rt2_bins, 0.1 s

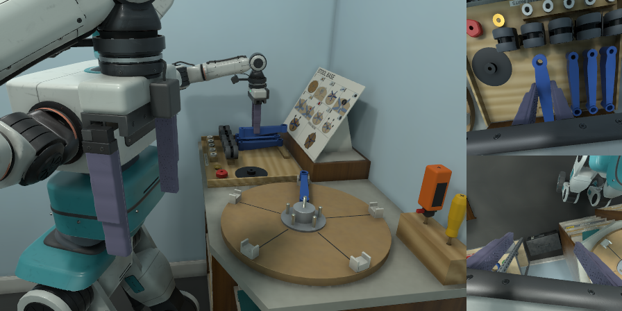R 300 -330 1123, 0 0 -100, 0 100 0, 128. L 285 631 911, 0 1 -100, -35 94 1, 25. Base. Camera 481 -667 1350, -20 90 -39, 98 22 0

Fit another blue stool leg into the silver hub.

0 128 128 128 128 128 128 0 131 107 132 128 128 128 254 128 128 128
